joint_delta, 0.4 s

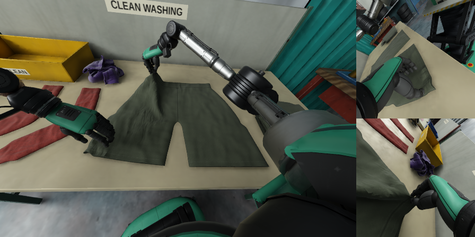R joints 84 30 -55 55 82 -66 -46, 720 -187 901, 19 -6 -98, 52 85 5, 0, tips 14 36 125, 21 50 126, 2 50 126, -12 47 122, -28 49 110. L joints 61 40 -46 101 101 -96 -68, 429 95 862, -3 -5 -100, 52 85 -6, 60, tips 15 -9 124, 21 -84 125, 4 -85 125, -13 -84 122, -27 -87 109. Torso joints 185. Base. Head -26 40. Camera 161 -37 1224, 55 -33 -77, -43 -90 9

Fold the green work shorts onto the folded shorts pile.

R500500500500500500500501t506542478i498476488m503487493r500500500l500500500 L497500499498497502495501t500500500i500500500m500499500r500501500l500500500 B500500500
